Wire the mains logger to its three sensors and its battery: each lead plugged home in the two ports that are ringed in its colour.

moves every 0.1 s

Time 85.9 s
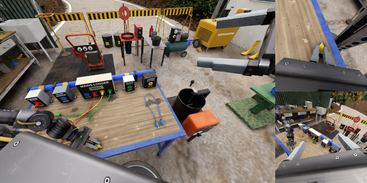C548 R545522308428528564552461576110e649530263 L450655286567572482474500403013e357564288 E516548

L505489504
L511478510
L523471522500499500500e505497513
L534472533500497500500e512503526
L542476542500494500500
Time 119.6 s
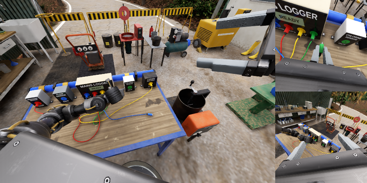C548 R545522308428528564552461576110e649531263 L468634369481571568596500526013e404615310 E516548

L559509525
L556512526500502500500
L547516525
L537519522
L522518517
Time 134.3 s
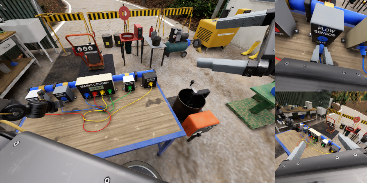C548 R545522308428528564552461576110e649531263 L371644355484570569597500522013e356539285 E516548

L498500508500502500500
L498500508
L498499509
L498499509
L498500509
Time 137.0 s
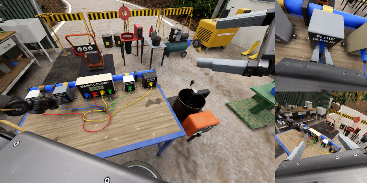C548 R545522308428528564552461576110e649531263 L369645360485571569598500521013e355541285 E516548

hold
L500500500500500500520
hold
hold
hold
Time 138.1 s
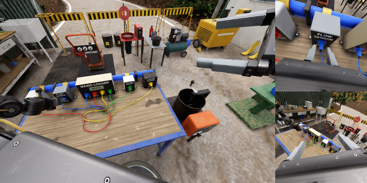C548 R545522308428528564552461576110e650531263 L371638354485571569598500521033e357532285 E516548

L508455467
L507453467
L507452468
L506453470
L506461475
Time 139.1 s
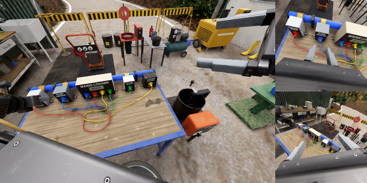C548 R545522308428528564552461576110e649531263 L375608334485571569598500521033e369497275 E516548

hold
hold
hold
hold
hold
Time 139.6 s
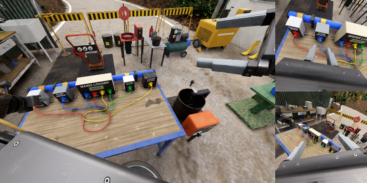C548 R545522308428528564552461576110e649531263 L375608334485571569598500521033e369498275 E516548

hold
hold
hold
hold
hold
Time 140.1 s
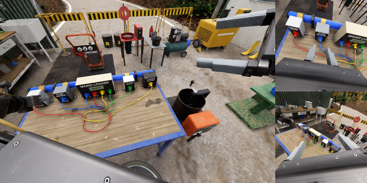C548 R545522308428528564552461576110e649531263 L375608334485571569598500521033e369498275 E516548

done
